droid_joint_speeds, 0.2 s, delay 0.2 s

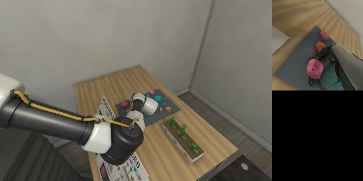R joints -13 53 77 86 -43 -53, 334 -519 34, 0 0 -100, 91 41 0, 51, tips 15 13 125, 24 79 125, 6 80 125, -10 40 62, -22 39 56. Torso joints 449. Base. Camera -193 -487 697, 77 -5 -63, -10 -99 -5

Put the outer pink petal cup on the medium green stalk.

[-0.10, 0.17, 0.19, -0.24, 0.07, 0.77, 0.49, 0.000, -0.008, 0.000, 0.000, 0.000, 0.000, 0.000, 0.000, 0.000, 0.000, -0.001, 0.006, 0.000, 0.000, 0.000, 0.000, 0.000, 0.000, 0.00]
